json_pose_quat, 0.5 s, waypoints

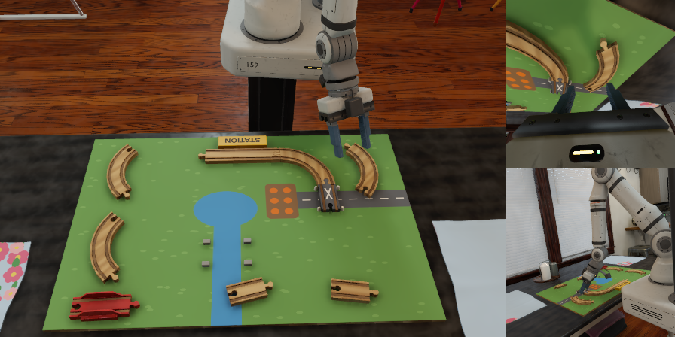R 428 200 73, 45 25 -85, -48 88 0, 59. Camera 1204 45 828, -68 -6 -74, -8 100 0
{"arm": {"position": [0.428, 0.200, 0.073], "rotation": [0.261, -0.239, 0.933, 0.068], "gripper": 0.059}}

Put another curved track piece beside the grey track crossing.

{"arm": {"position": [0.425, 0.239, 0.054], "rotation": [0.349, -0.125, 0.927, 0.047]}}
